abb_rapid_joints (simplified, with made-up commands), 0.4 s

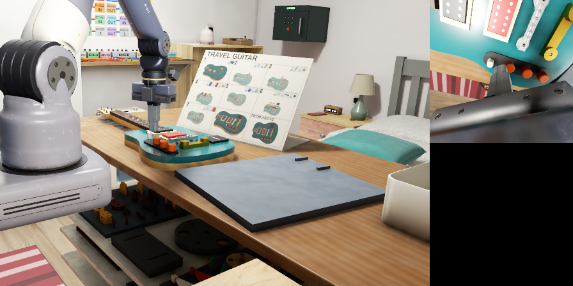R joints -27 36 102 -1 43 -6, 411 164 87, 0 0 -100, 55 -83 0, 0. Torso joints 525. Base. Camera -177 -810 354, 62 74 -26, 78 -63 4
MoveAbsJ [-26.6,35.9,101.9,-0.9,42.7,-6.3], v10, fine, tool0;
g_MoveTo 0.0;
Set_torso [525.3];
Set_base [0.0,0.0,0.0];

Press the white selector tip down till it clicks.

MoveAbsJ [-29.2,39.0,100.0,-0.8,41.4,-3.8], v80, fine, tool0;
g_MoveTo 0.4;
Set_base [-0.1,-0.1,0.0];
